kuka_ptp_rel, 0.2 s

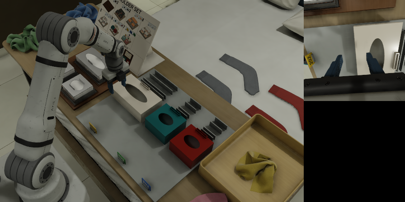R joints -26 36 104 0 40 -65, 537 231 126, 0 0 -100, 100 2 0, 56. Torso joints 537. Camera 32 -579 1145, 43 49 -76, 76 -66 0

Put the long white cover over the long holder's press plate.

PTP_REL {A1 3.35, A2 0.52, A3 -0.49, A4 0.00, A5 -0.05, A6 -3.35}
